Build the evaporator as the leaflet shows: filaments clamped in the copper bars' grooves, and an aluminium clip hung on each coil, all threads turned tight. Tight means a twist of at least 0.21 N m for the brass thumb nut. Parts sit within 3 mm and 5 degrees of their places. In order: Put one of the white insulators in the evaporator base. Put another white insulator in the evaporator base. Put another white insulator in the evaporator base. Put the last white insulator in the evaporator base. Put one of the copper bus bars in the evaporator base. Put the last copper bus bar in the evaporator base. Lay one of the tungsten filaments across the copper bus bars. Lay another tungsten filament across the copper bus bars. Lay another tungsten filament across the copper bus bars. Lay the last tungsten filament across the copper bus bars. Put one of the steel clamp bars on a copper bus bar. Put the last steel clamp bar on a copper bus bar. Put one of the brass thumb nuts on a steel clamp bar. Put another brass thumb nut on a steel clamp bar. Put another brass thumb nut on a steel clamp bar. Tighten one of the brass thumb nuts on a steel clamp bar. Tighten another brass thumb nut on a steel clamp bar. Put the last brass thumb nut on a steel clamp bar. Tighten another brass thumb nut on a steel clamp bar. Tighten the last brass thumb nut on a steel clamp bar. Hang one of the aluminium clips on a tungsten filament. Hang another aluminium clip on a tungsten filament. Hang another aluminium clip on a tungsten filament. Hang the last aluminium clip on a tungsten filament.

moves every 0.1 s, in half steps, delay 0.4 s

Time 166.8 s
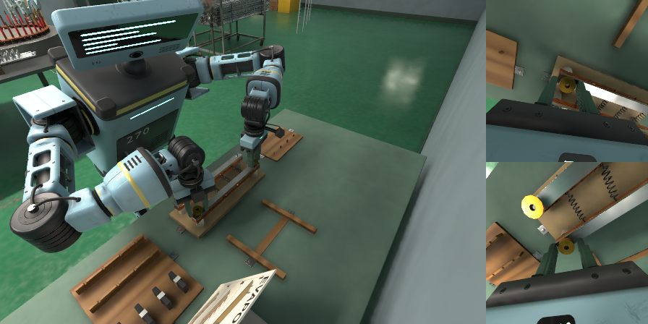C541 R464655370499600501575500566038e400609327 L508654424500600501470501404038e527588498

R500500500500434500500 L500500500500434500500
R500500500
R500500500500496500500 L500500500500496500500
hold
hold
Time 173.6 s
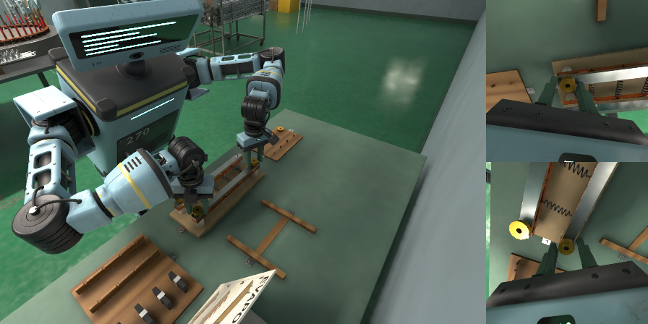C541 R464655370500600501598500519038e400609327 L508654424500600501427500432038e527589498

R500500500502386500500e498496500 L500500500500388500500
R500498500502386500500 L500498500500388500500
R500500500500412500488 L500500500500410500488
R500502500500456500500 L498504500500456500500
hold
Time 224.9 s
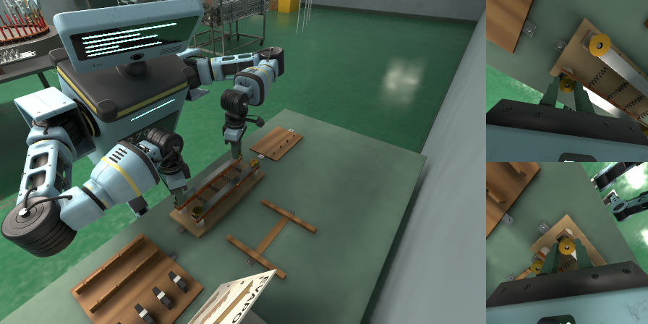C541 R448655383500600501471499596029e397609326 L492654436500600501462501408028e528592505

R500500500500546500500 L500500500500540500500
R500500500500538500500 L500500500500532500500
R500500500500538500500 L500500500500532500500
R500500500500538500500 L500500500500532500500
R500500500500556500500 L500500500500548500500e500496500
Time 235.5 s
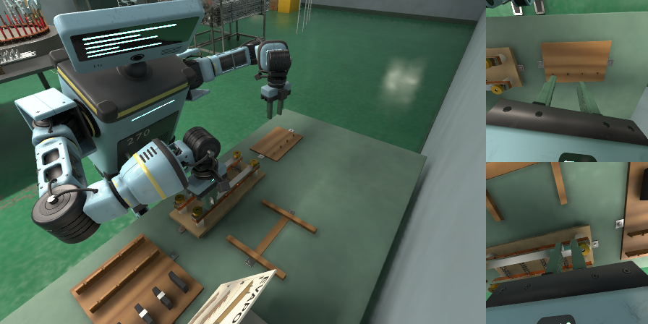C541 R476649377499600501438500422016e415606335 L530635474499600500580500560041e514595548

R539502600e561490574
R536506593
R531512578
R521526555
R512534530
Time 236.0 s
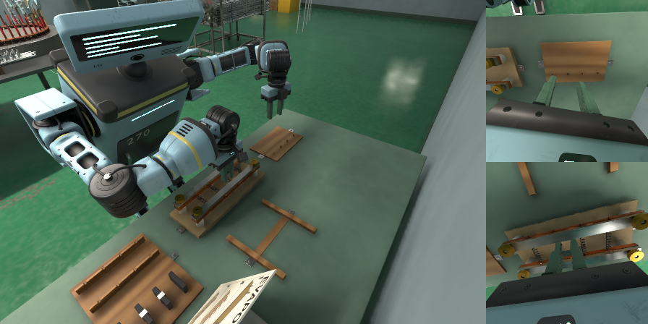C541 R487649405499600501438500422016e434606354 L530635474499600500580500560041e514595548

R504526511
R500512502
hold
hold
hold
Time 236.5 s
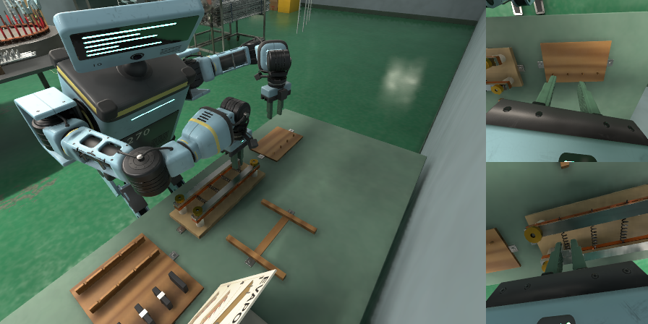C541 R493655421499600501438500422016e440608364 L530635474499600500580500560041e514595548

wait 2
R496508503
R493518505
R495524505
R498526502
R500526500
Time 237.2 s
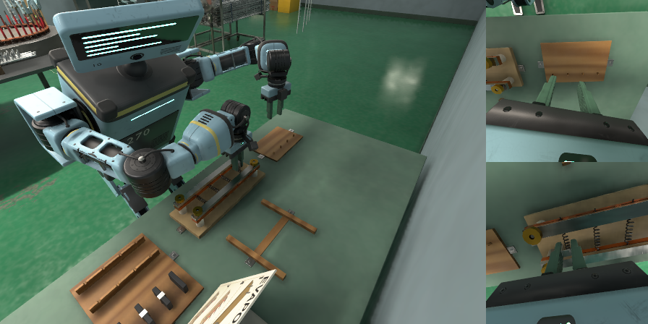C541 R492656421500600502438501422016e440609364 L530635474499600500580500560041e514595548

R500524500
R500516500
R500508500
hold
hold
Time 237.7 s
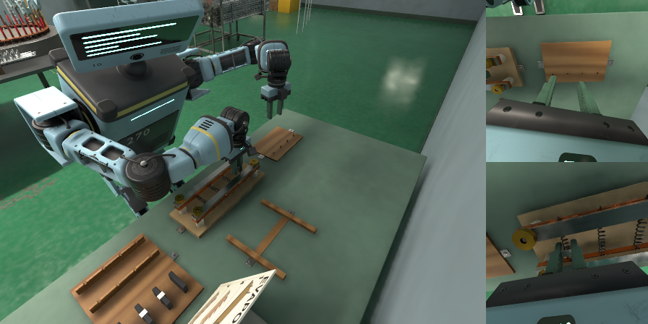C541 R492663421499600501438501422016e440613364 L530635474499600500580500560041e514595548

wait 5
R500500500500500498500
hold
hold
hold
hold
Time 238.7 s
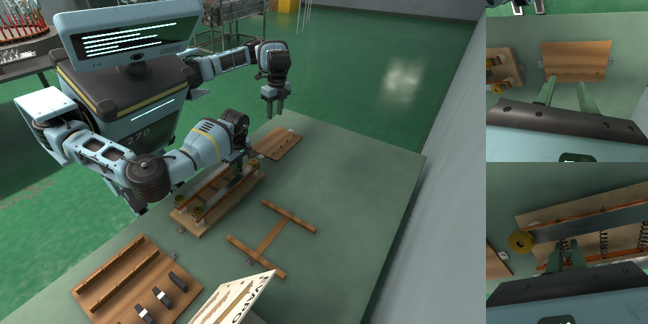C541 R492664421500600501438501422016e439613364 L530635474499600500580500560041e514595548

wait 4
R500500500502500500514
hold
hold
hold
R500490500
R500472500
R497448496e506466499
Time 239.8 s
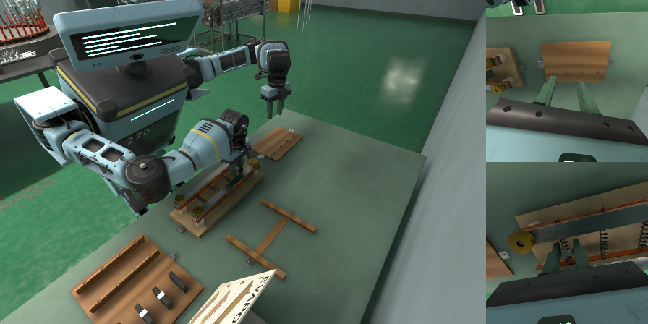C541 R492664421501600502438502422030e439614364 L530635474499600500580500560041e514595548

R496424491e503454493
R488428468e489460474
R473458434
R462486409
R459498402500500502500
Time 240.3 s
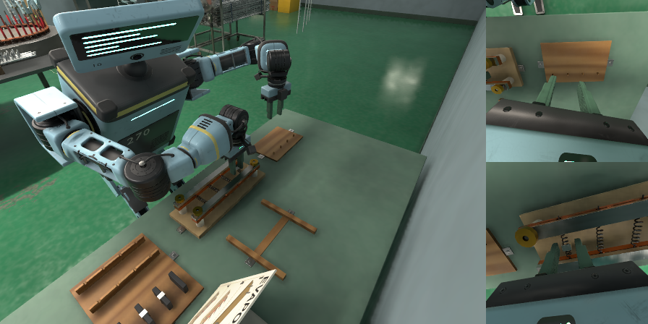C541 R491656421501600502438502422030e439608363 L530635474499600500580500560041e514595548

R459502402498500502500
R459502402
R459500402e431498438
R459500404e428496442
R461500404e429498450
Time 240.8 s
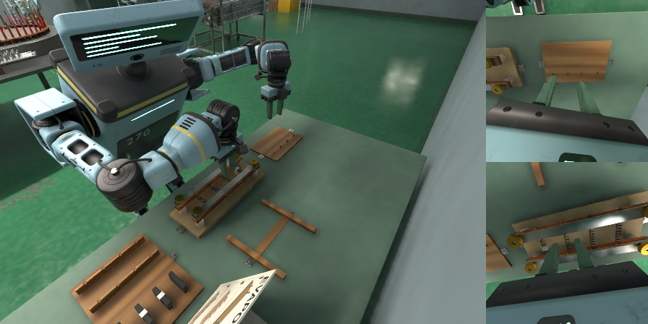C541 R483648401500600502438502422030e427606345 L530635473499600500580500560041e514595548

R461502402e426502455
R459502402e425502459
R459502404e428500465
R459502404e427498469
R461500404
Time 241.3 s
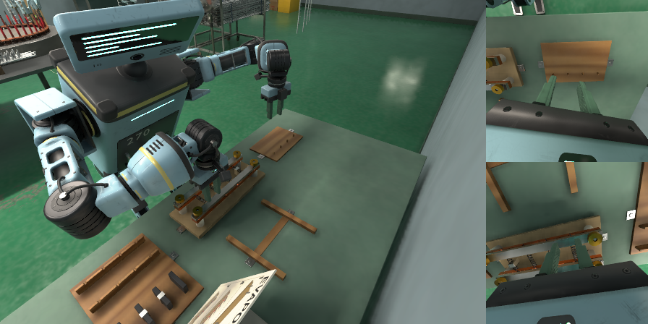C541 R473648374500600502438501422030e407607330 L530635474499600500580500560041e514595548

R459500404
R459502402
R461500404498500500497
R461502402498500500497
R462508405
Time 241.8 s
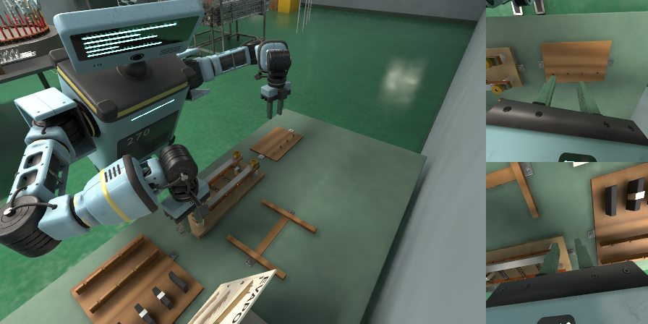C541 R462649348500600501438501422030e388607322 L530635474499600500580500560041e514595548

R462520409e454496494
R470532428e465500497
R482540459
R493534483
R499518494
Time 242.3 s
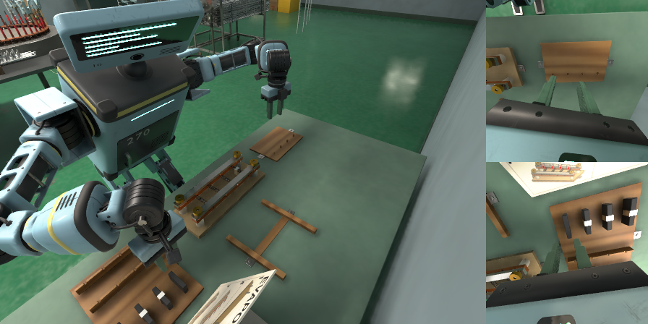C541 R451650322500600501438501422027e374606320 L530635474499600500580500560041e514595548

hold
R500502502
hold
R500500500
hold
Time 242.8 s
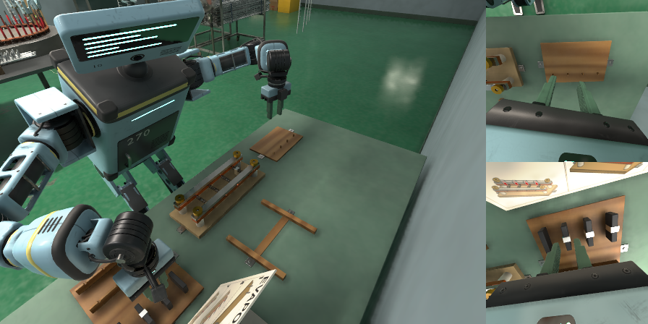C541 R448658314500600501438500422027e371608320 L530635474499600500580500560041e514595548

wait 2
R500518500
R500536500
R500548500
R500544500
R500538500
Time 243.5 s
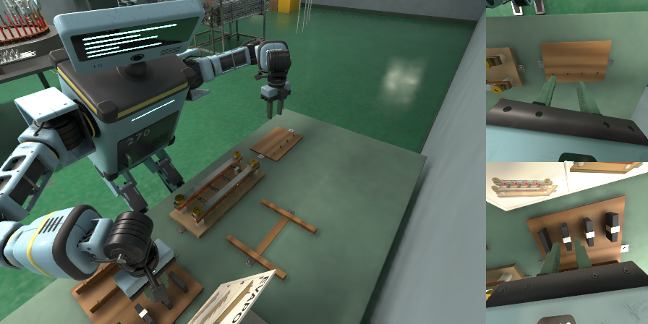C541 R448658314500600500438500422027e371609320 L530635474499600500580500560041e514595548

R500528500
R500516500
hold
hold
R500498500500500500487
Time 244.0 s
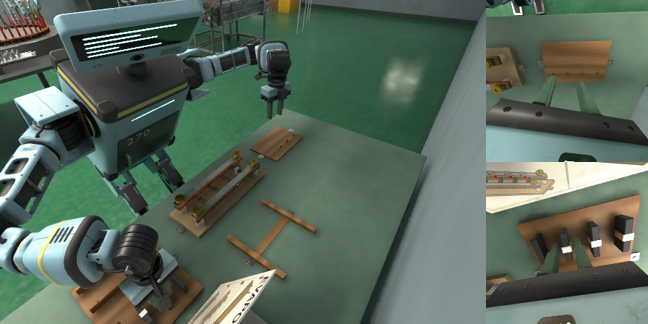C541 R448669314500600501438500422027e371613320 L530635474499600500580500560041e514595548

hold
hold
hold
hold
hold
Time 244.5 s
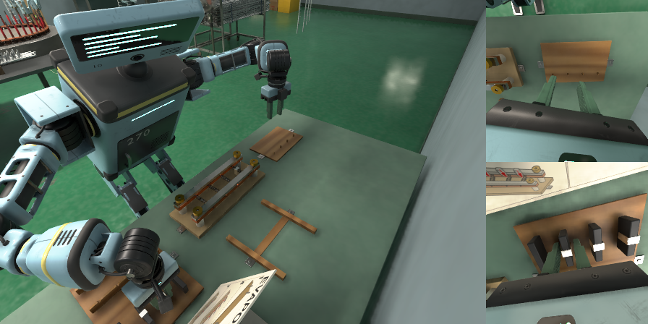C541 R448670314500600501438500422016e371614320 L530635474499600500580500560041e514595548

R500482500
R500462500
R500440500
R501428508
R512422530e518468499
R523432557e531470500
R531458580e539482503
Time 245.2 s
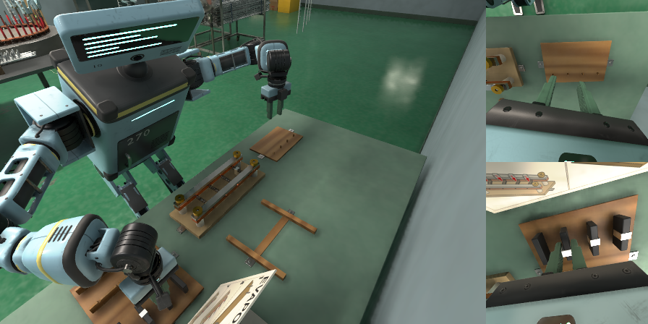C541 R448663314500600500438500422016e371611320 L530635474499600500580500560041e514595548

R534486595e546498506
R537500601e552504508
R540502602e559504511
R540502602e566502516
R538502605
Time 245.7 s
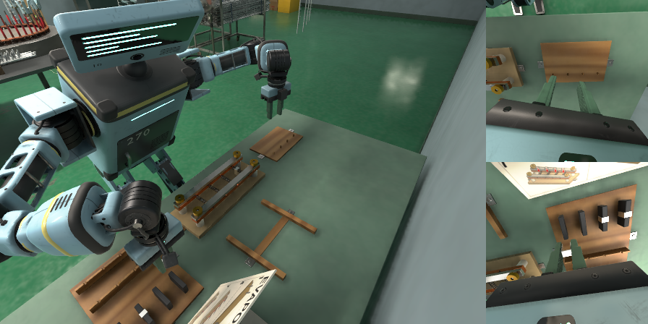C541 R454649330500600500438500422016e379606320 L530635474499600500580500560041e514595548

R537502601
R538502603
R539500600
R539502600e577494538
R539502600e575492543
